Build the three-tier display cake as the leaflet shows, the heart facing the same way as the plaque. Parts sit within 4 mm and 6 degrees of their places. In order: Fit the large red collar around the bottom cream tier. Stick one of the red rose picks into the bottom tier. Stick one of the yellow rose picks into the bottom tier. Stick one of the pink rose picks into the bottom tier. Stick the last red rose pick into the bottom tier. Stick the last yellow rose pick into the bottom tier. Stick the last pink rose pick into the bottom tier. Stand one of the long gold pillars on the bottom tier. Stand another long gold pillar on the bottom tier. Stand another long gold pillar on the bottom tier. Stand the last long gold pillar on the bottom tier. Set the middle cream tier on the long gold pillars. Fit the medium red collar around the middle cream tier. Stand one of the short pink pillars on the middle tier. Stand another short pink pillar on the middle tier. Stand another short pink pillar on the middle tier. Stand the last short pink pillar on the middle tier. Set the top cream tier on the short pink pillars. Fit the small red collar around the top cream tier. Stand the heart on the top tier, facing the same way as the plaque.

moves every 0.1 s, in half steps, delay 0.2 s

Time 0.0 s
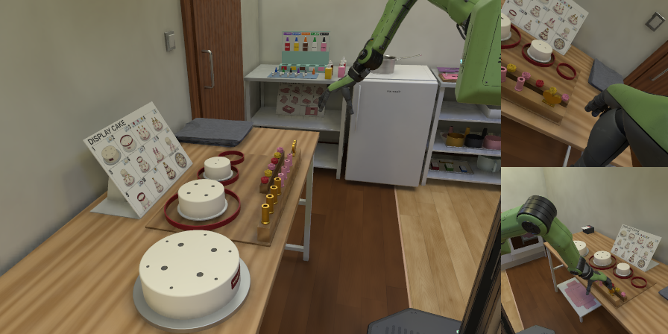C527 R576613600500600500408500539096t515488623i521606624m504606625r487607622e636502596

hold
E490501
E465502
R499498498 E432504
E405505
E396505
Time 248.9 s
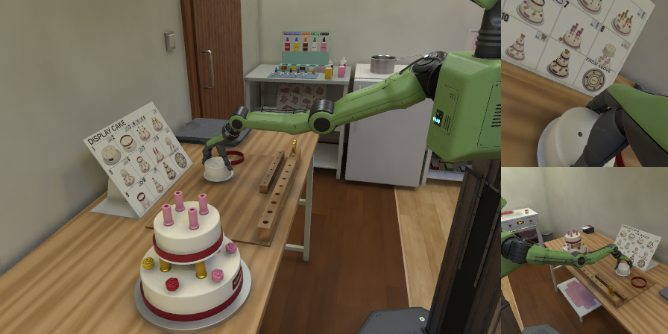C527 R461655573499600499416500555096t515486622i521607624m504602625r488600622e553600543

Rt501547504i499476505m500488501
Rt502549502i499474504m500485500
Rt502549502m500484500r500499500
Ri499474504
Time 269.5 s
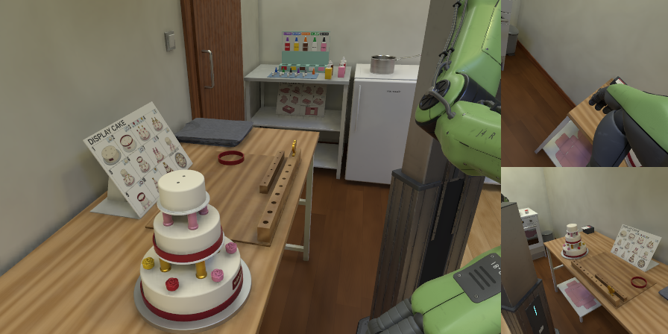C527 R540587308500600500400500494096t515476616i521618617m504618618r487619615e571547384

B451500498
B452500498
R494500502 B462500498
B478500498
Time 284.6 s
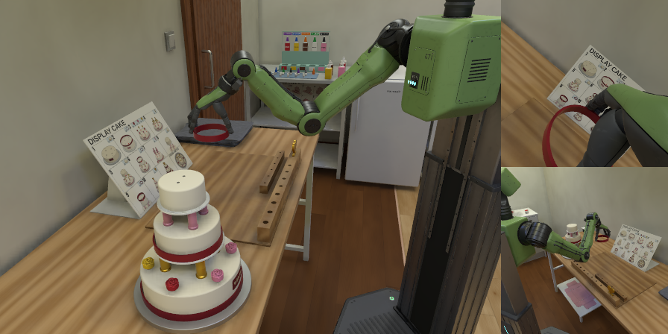C527 R463601521500600501401500511096t514484621i521607624m504605625r488601622e543599538

R492478396500464500500
R490478396500466500500
R490476396498468500500
R490476394498470500500
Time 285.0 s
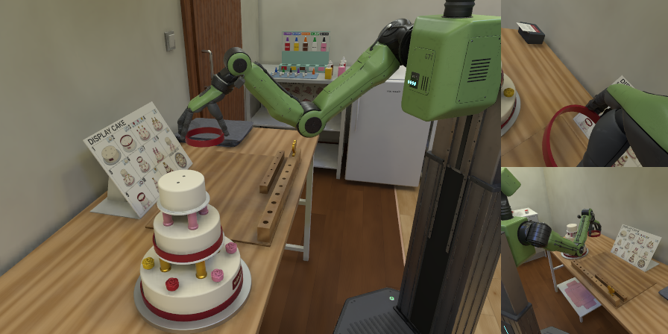C527 R461596499500600500401500484096t514484621i521607624m504605625r488601622e540594523

R492476394500472500500
R494476396500474500500
R496476394498476500500
R498476393498478502500
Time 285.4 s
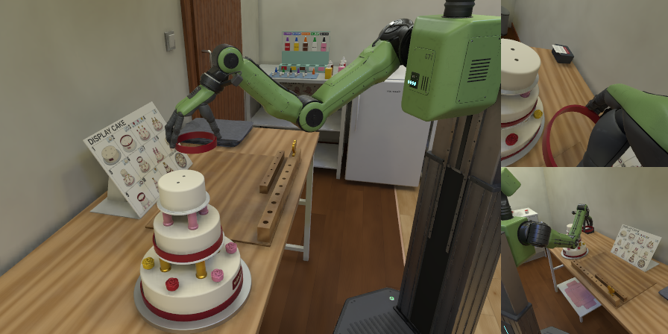C527 R458591477501600500407501462096t514484621i521607624m504605625r488601622e537584509

R503478399498480502500
R505478404500484502500t500515504i498490503r500498500
R507480416500488502500
R509484434498492502500
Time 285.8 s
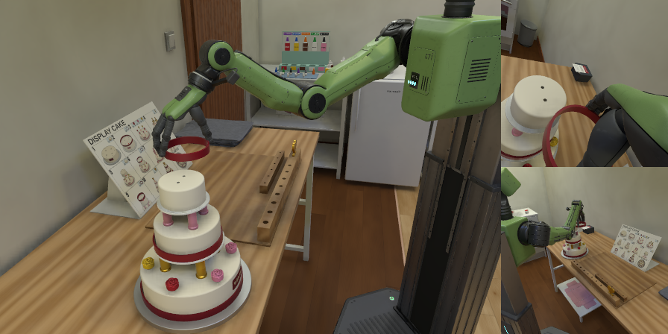C527 R456586454501600500415500447096t514484621i521607624m504605625r488601622e535571498

R511492460
R510498485
R510502499500500500500
hold
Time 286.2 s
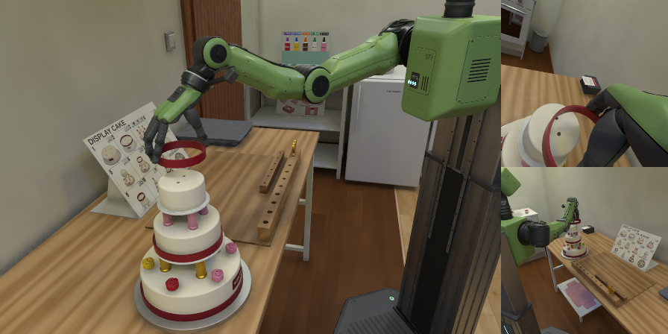C527 R456583440500600500419500441096t514483621i521607624m504605625r488600622e535559492

hold
B500500504
B500500513
B500500522
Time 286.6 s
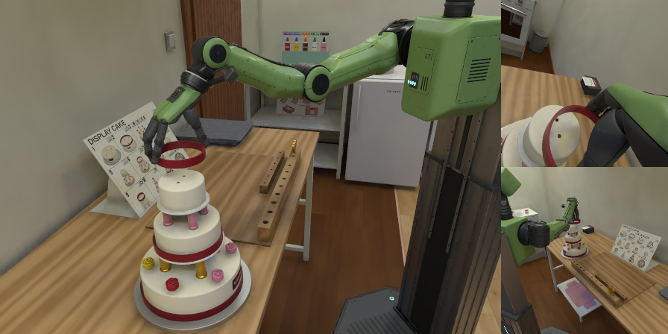C527 R456583440500600500419500441096t514483621i521607624m504605625r488600622e535559491

B499500521
hold
hold
hold
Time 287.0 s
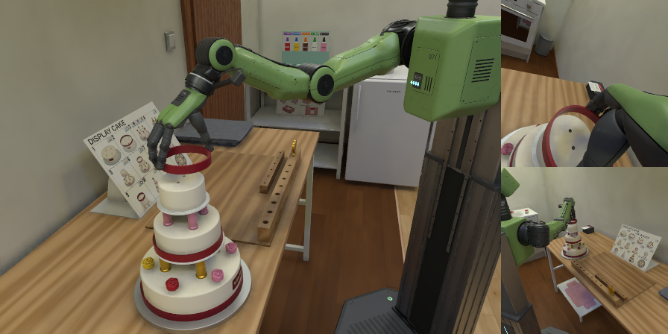C527 R461583432500600500422500437096t514483621i521607624m504605625r488600622e535558487

hold
hold
hold
hold
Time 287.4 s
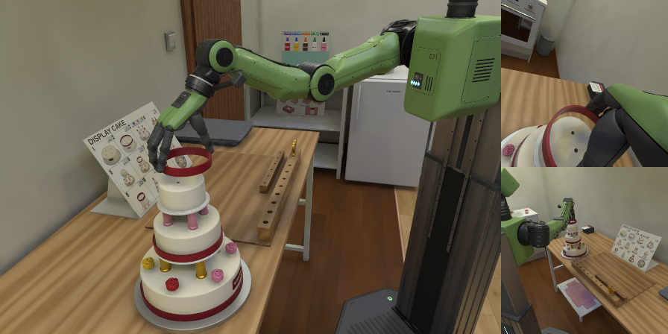C527 R460583431500600500422500437096t514483621i521607624m504605625r488600622e536558487

hold
R496506498504494504500i499491503
R496510494506488505500
R495512492509486507500
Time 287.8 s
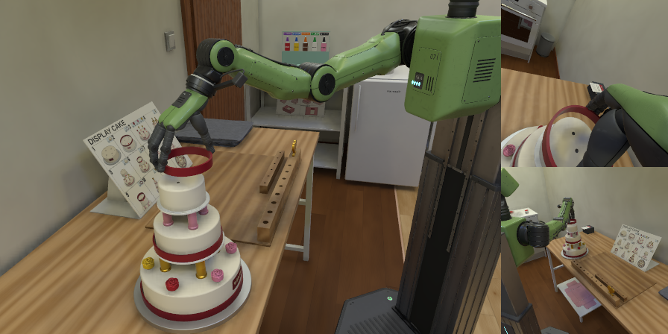C527 R461583431500600500422500437096t514483621i521607624m504605625r488600622e536558486

R495512492509486507500
R495512492507484509500
R497514492507484509500
R497518492507488507500
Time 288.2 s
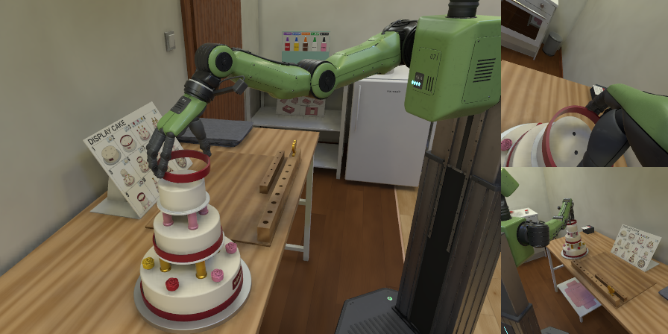C527 R460586430495600505428500430096t514483621i521607624m504604626r488600622e535555486

R498518494504492504500
R496516500500500500500
R494514504496508496500
R493512507494514495500
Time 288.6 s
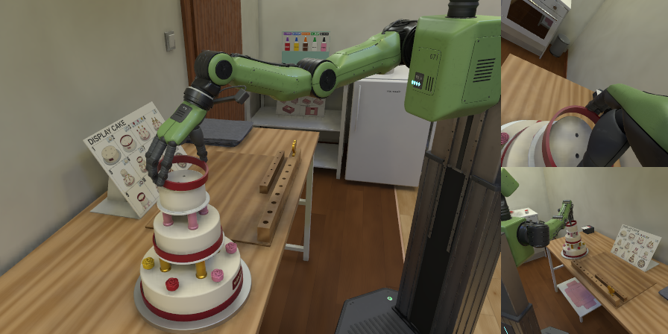C527 R459589429489599509435500424096t514483621i521607624m504604626r488600622e536555485

R494510504493514493500
R496506502493514493500
R496506502493516493500
R496508502492516495500
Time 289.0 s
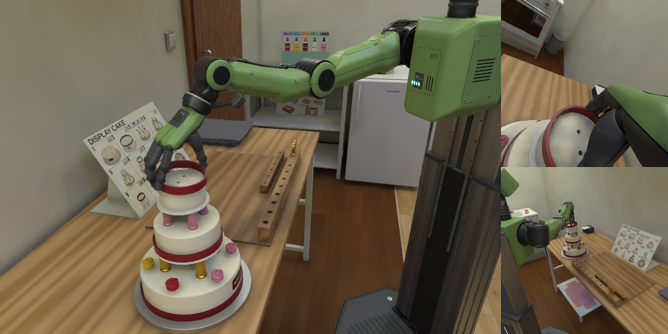C527 R458592430494600506429500429096t514483621i521607624m504604626r488600622e535555486

R496510504492514495500
R498514504494510495500
R500518502496506496500
R500518500
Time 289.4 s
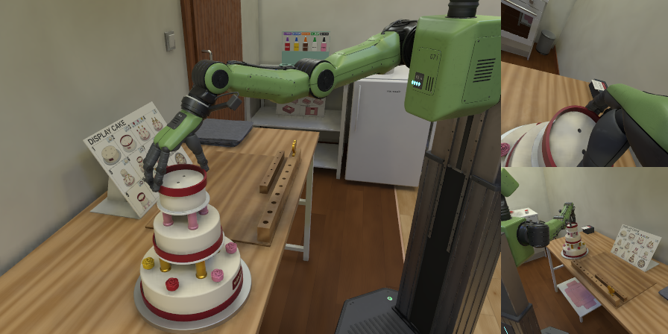C527 R457594430499600501422500437096t514483621i521607624m504604626r488600622e535556487

R500514500500500500500
R500508500
R500504500
hold
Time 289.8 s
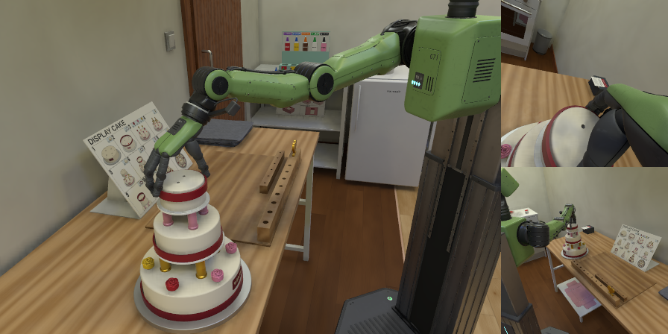C527 R457597430500600499420500440096t514483621i521607624m504604626r488600622e535558487

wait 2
Rt500511503i500494502m500495501
R500498500t500504501i500498500m500498500r500499500
R500496500t500499500i500501500m500501500r500501500
Rt499497498i500502499m500502499r500502500
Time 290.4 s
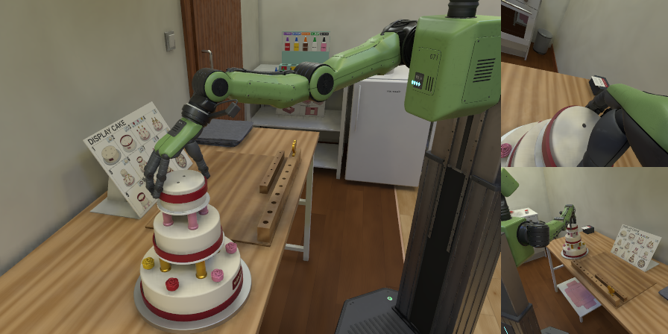C527 R457598430500600499420500440096t514483621i521607624m504605626r488600622e535558487

Rt499497498i500504498m500504499r500504500
R500494500t500496498i500506497m500505498r500505500
R500478500t501495497i500510494m500509495r500514495
R500462500500502500500t501498498i500509494
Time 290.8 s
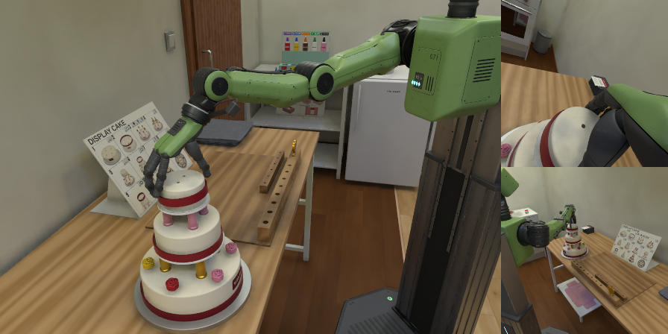C527 R457597430500600499420500440096t514480620i521607624m504607625r488602622e535558487

R500456498i500507495r500509495
R502460500t500501500
R502476500i500501499m500501499
hold
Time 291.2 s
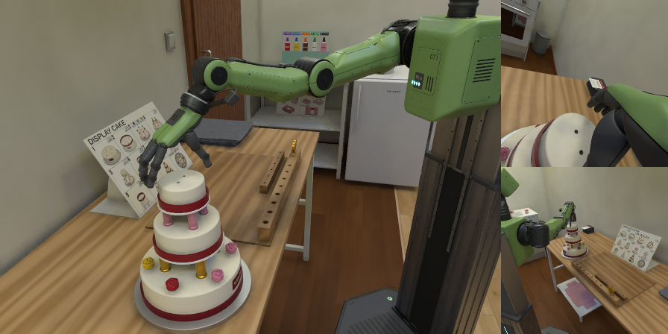C527 R457591430500600499420500440096t515477617i521615619m504615620r488616617e534554487

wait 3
R500500500
Rt500502501i501497502m501498501r500491502
Rt500506503i502494504m501495503r500461502
Rt500509505i502490506m502492505r501434480
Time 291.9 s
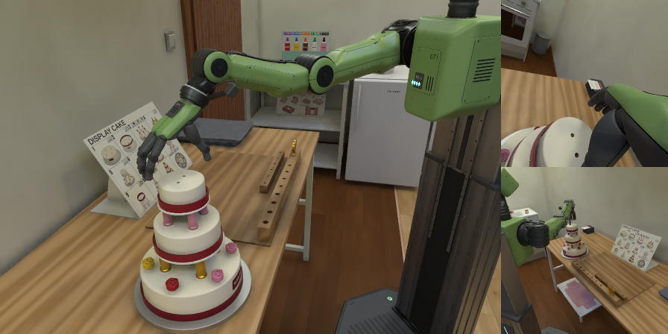C527 R457588430500600499420500440096t515478617i521616618m504616619r487617616e534553487

Rt500508505m502492505r502437457
Ri501495502r503464455
hold
hold
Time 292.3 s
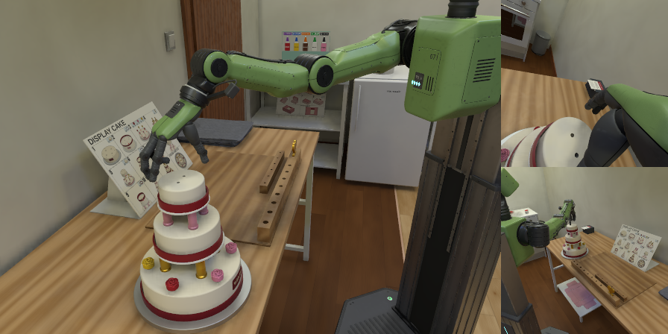C527 R457588430500600499420500440096t515485622i523608624m506609624r488550598e534553487

Rr500500494
hold
Rr500501496
hold
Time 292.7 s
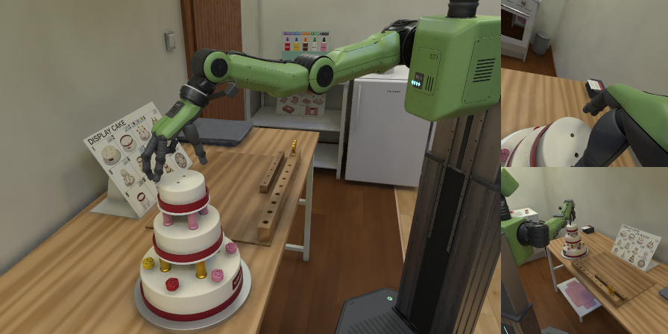C527 R457588430500600499420500440096t515488623i523602626m506606625r490539570e534553487

hold
R500498500
R500490500e500490500
R500478500e500478500
R500466500e500466500
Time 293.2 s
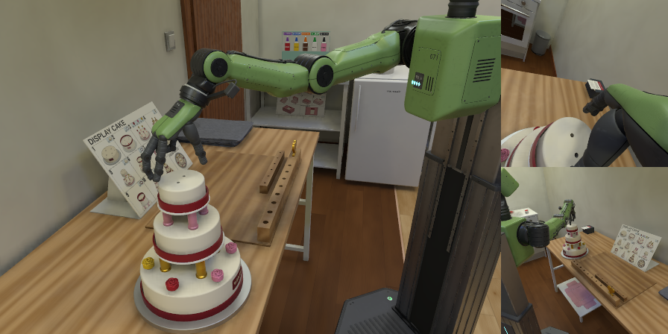C527 R457588430500600499420500440096t515488623i523601626m506606625r490540566e534553487

R500456500e500458500
R500446500e500450500
R500446500e500450500
R500450500e500452500
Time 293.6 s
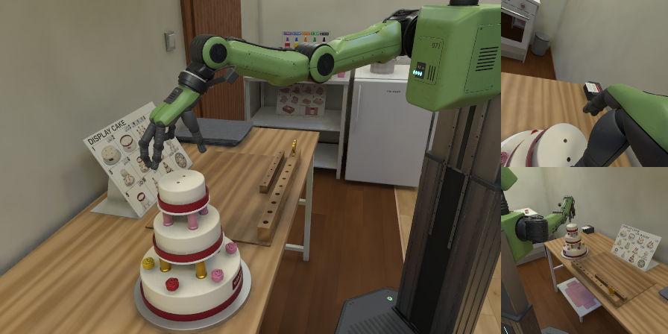C527 R457579430500600499420500440096t515488623i523601626m506606625r490540566e534546487

R500456500e500456500
R500454500e500454500
R500454500e500454500
R500454500e500454500
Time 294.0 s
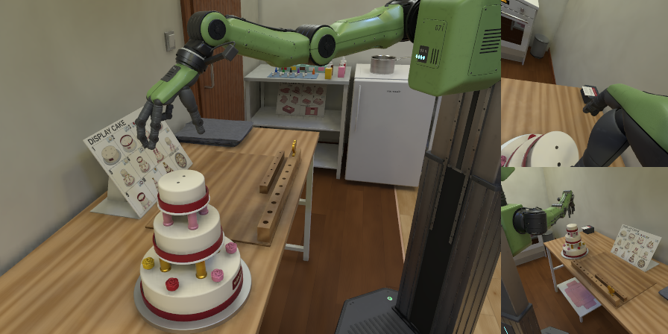C527 R457569430500600499420500441096t515488623i523601626m506606625r490540566e534536487

R500454500e500454500
R500454500e500454500
R500452500e500452500
R500454500e500454500
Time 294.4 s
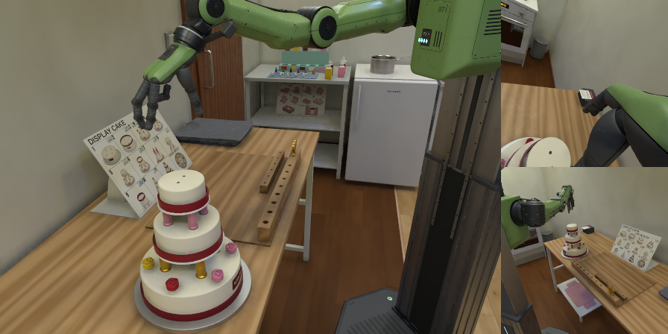C527 R457559430500600499420500440096t515488623i523601626m506606625r490540566e534526487

R500458500e500456500
R500468500e500462500
R500480500e500476500
R500492500
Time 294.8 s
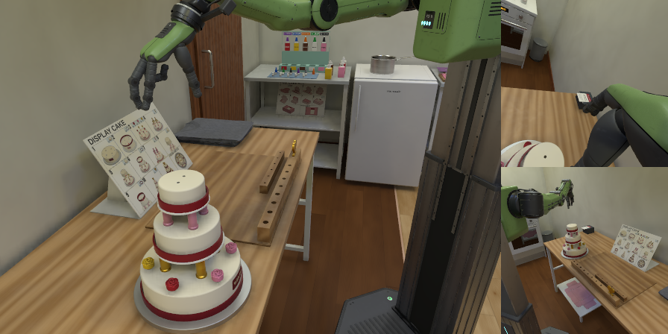C527 R457549430500600499420500440096t515488623i523601626m506606625r490540566e534516487

hold
hold
hold
hold
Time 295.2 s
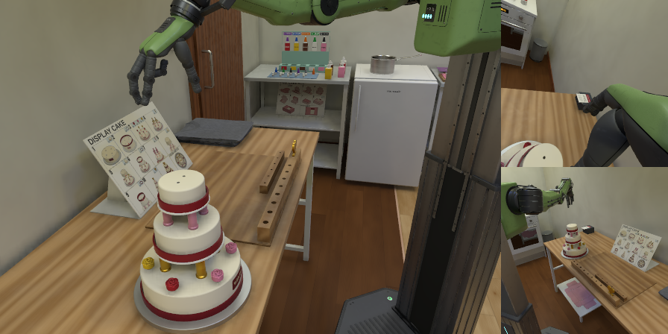C527 R457548430500600499420500440096t515488623i523601626m506606625r490540566e534513487

hold
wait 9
R504516524t500510502i500498500m500495500
R512532549500502498500t500517502i500491500m500488500
R522546574498506496500t500515501m500488500
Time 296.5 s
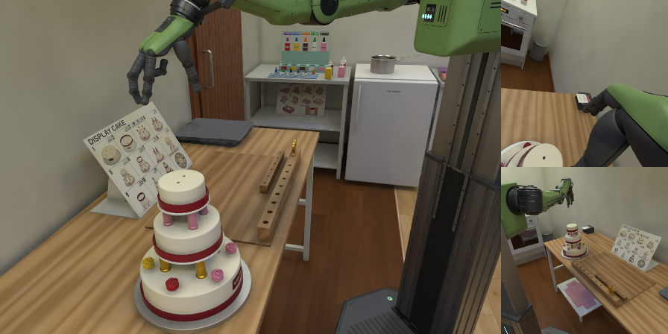C527 R457548430500600499420500440096t515488623i523601626m506606625r490540566e534513487

R529546586498510496500t500510500m500488500
R538552597498516496500t500509499i500493499m500488500
R547554605496522496500t500512500i500490500m500488500
R551556610496528494500t500512500i500490500m500488500
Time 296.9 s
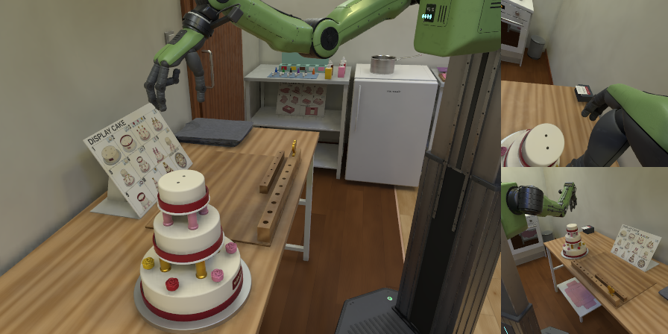C527 R461556444502600498417500444073t515505625i523592626m506593625r490540566e538535493

R551556610495532492500t500511500i500489500m500488500
R549556610493538493500t500509500i500489500m500488500
R549556612494542495500t500502500i500489500m500495500
R551556612492546495500t500502500i500494500m500496500
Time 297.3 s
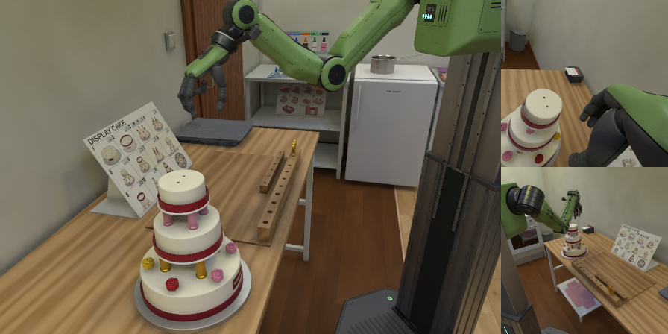C527 R472567466504600493408501461046t515518625i523580626m506578625r490540566e547558505

R551556612492552495500i500498500
R549556612490554495500t500507499i500498499m500496499r500500499
R549556612490556497500t500501500m500499500r499500500
R551556612490558499500t500501500i500499500
